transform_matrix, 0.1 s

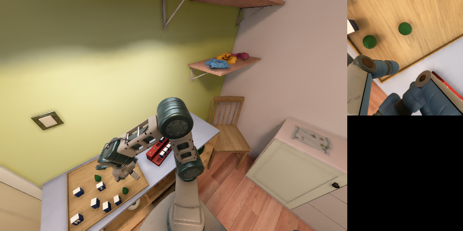R 405 97 944, 23 -12 -96, 25 -95 18, 32, tips 0 -26 158, -23 0 98, 0 24 157, -21 0 125. Base. Camera 6 107 1576, 61 -50 -62, -64 -77 0
matrix: 0.939 0.254 0.234 0.405 0.287 -0.950 -0.122 0.097 0.191 0.182 -0.965 0.944; gripper: 0.032; thumb: 0.000 -0.026 0.158; index: -0.023 0.000 0.098; middle: 0.000 0.024 0.157; ring: -0.021 0.000 0.125
base: 0.000 0.000 0.000

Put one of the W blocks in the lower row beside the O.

matrix: 0.967 -0.002 0.256 0.384 0.033 -0.991 -0.131 0.157 0.254 0.135 -0.958 0.944; thumb: 0.000 -0.026 0.157; ring: -0.021 0.000 0.124
